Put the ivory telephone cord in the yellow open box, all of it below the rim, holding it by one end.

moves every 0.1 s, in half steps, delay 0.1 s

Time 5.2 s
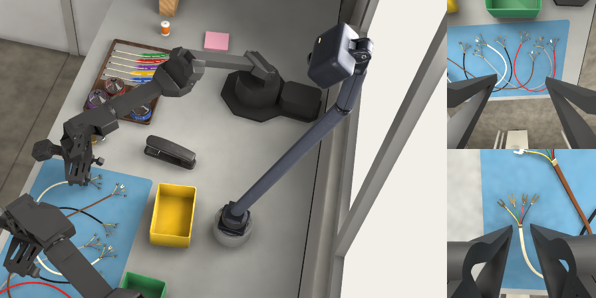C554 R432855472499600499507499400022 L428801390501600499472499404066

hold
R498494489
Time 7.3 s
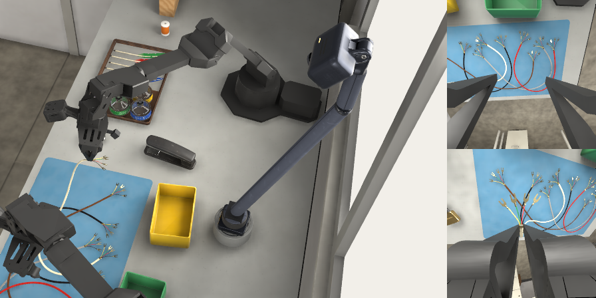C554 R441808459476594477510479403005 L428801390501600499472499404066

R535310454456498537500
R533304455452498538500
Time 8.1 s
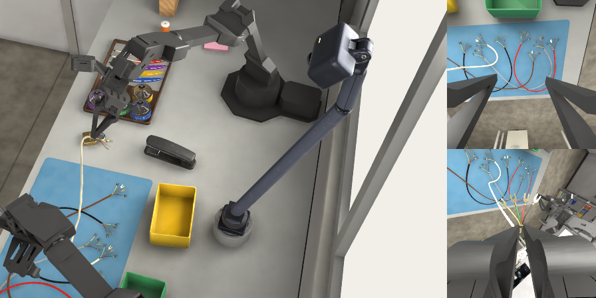C554 R450763444450564442523446419005 L428801390501600499472499404066

R548328485451496531500
R551330489449494531500
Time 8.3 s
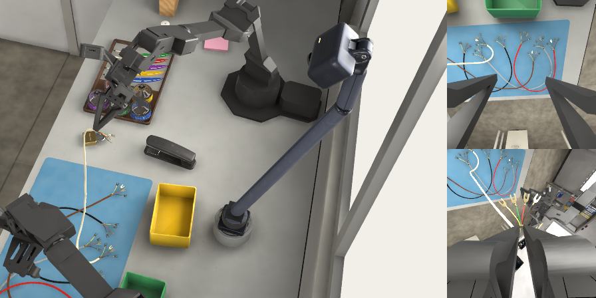C554 R453750440445550433530437428005 L428801390501600499472499404066

R556326496447494531500
R565318502445492530500
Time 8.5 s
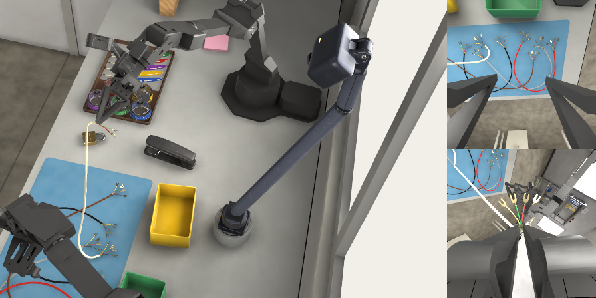C554 R455744438443541429534433434005 L428801390501600499472499404066

R576324508448490527500
R589332513449488521500
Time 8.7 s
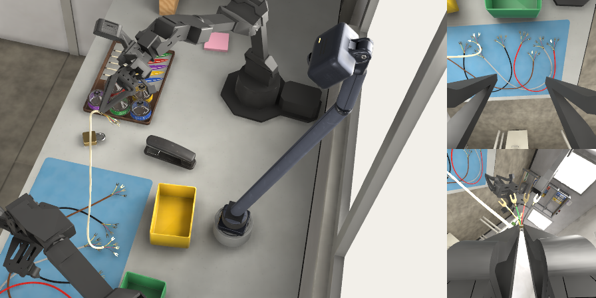C554 R460729437442523422542426447005 L428801390501600499472499404066

R604334522450486515500
R618348534455480504500
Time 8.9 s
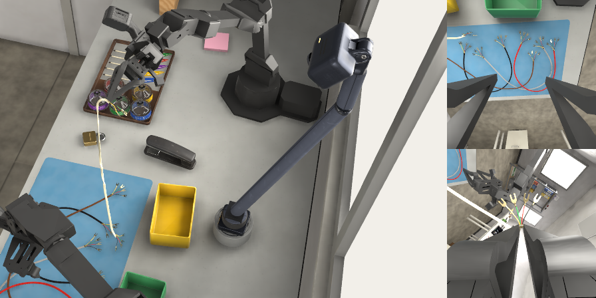C554 R465719436443512418546423457005 L428801390501600499472499404066

R626368544462474495500
R619394549472470485500
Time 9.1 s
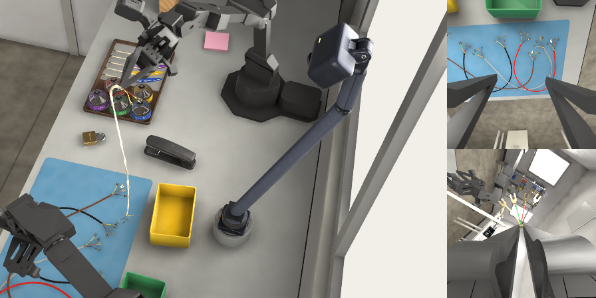C554 R474710437448502415548418468005 L428801390501600499472499404066

R605418548479470480500
R588442543488474479500
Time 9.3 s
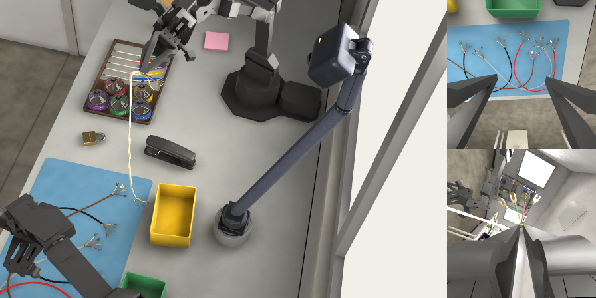C554 R480704439453499412547415476005 L428801390501600499472499404066

R573448542489478484500
R560454540490484488500
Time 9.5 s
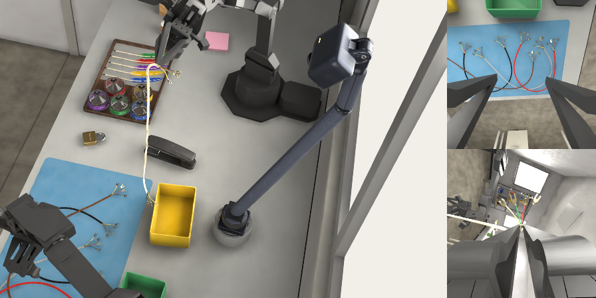C554 R487702441462501408541411482005 L428801390501600499472499404066

R546460535491488492500
hold
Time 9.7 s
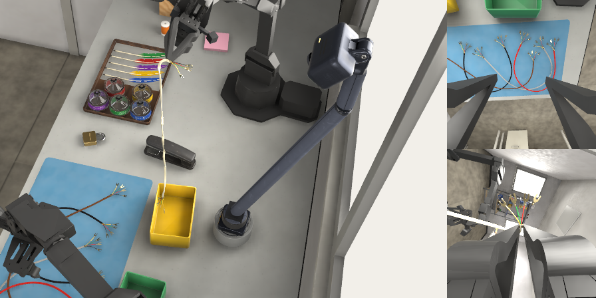C554 R491700443466501406539409485005 L428801390501600499472499404066

hold
hold
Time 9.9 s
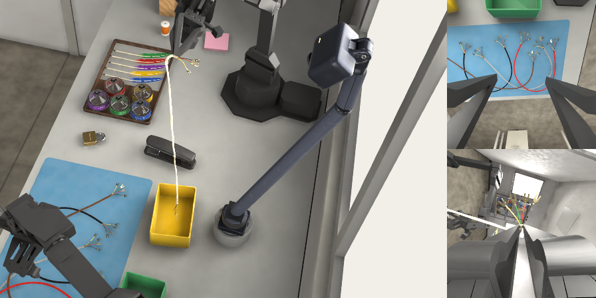C554 R493700443467501405537408486005 L428801390501600499472499404066

hold
R512474523
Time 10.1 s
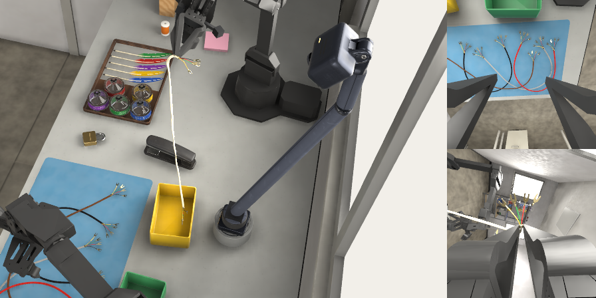C554 R493700443468502405537408486005 L428801390501600499472499404066

hold
hold
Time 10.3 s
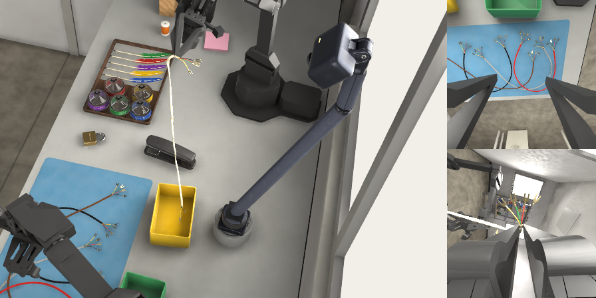C554 R493700443468502405537408486005 L428801390501600499472499404066

hold
hold
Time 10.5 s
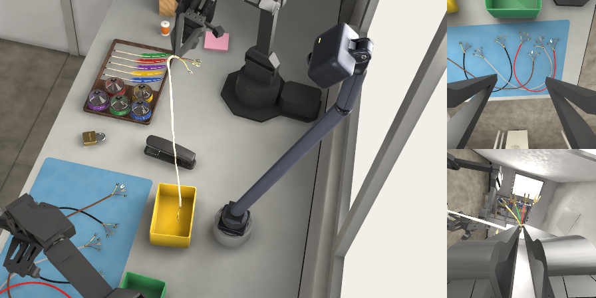C554 R493700443468502405537408486005 L428801390501600499472499404066

hold
hold
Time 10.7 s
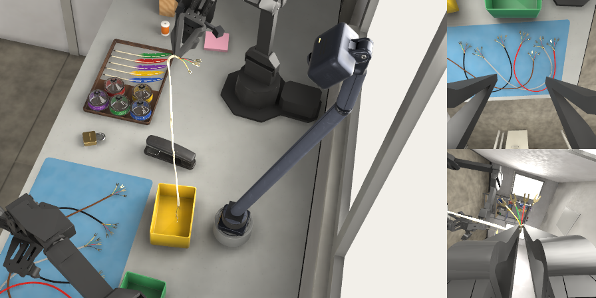C554 R493700443468502405537408486005 L428801390501600499472499404066

hold
hold
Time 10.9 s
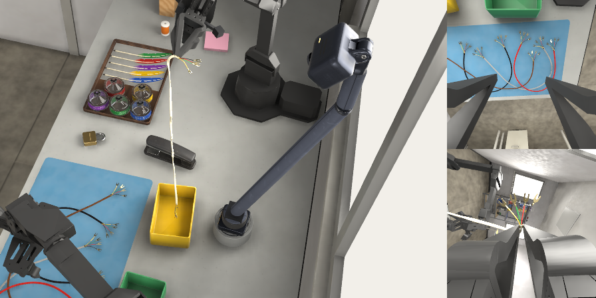C554 R493700443468502405537408486005 L428801390501600499472499404066

hold
hold
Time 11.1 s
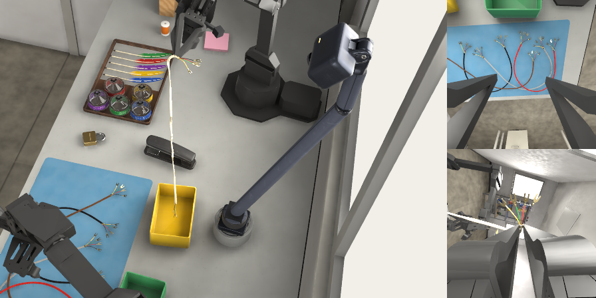C554 R493700443468502405537408486005 L428801390501600499472499404066

hold
hold
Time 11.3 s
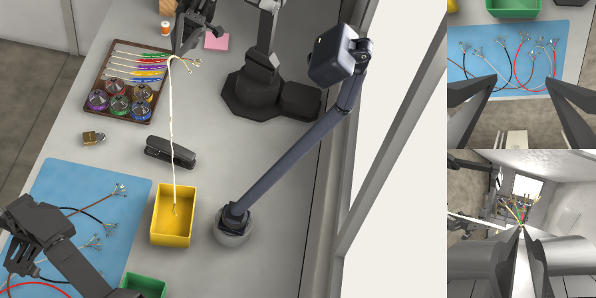C554 R493700443468502405537408486005 L428801390501600499472499404066

hold
hold
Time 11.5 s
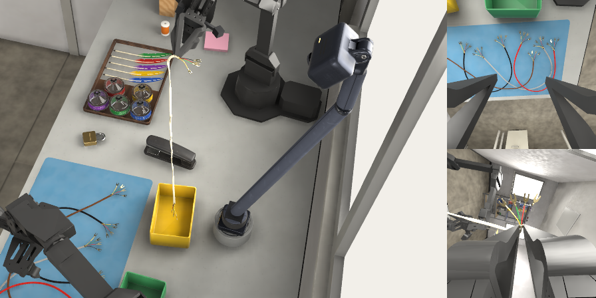C554 R493700443468502405537408486005 L428801390501600499472499404066

hold
hold
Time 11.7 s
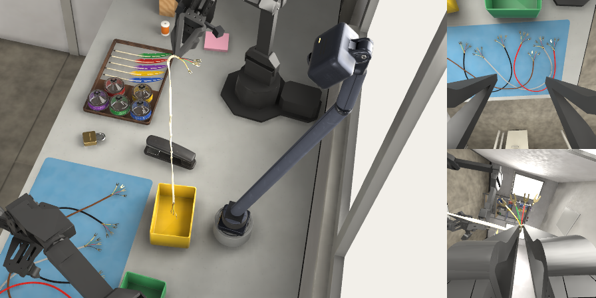C554 R493700443468502405537408486005 L428801390501600499472499404066

hold
hold
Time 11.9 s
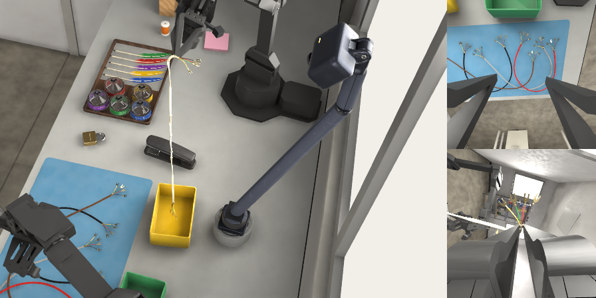C554 R493700443468502405537408486005 L428801390501600499472499404066

hold
hold
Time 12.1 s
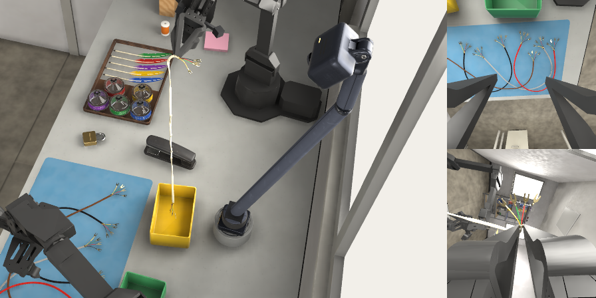C554 R493700443468502405537408486005 L428801390501600499472499404066

hold
hold
